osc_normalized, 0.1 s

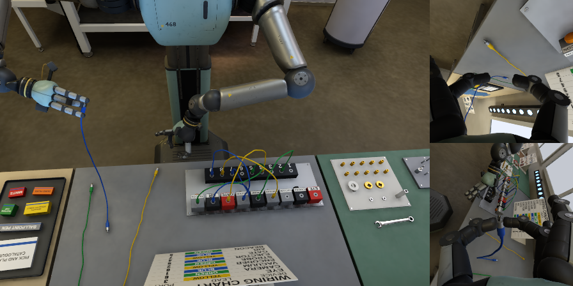R 370 -336 405, 12 91 -39, 72 19 67, 6, tips 0 -14 128, 23 78 145, 0 9 130, -23 79 145. L 400 -77 145, 30 -45 -84, 83 56 -1, 32, tips 0 25 129, 23 -101 131, 0 -24 131, -23 -102 129. Base. Camera 974 -16 1049, -56 10 -83, 10 99 5

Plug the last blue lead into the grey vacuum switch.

[-0.017, -0.002, 0.088, 0.073, 0.027, -0.054, 1.00, 0.000, 0.000, 0.000, 0.000, 0.000, 0.000, 0.000, 0.000, 0.000, 0.000, 0.000, 0.000, 0.105, -0.062, 0.005, 0.016, 0.010, -0.029, 0.50, 0.000, 0.000, 0.000, 0.000, 0.000, 0.000, 0.000, 0.000, 0.000, 0.000, 0.000, 0.000, 0.000, 0.000, 0.000]
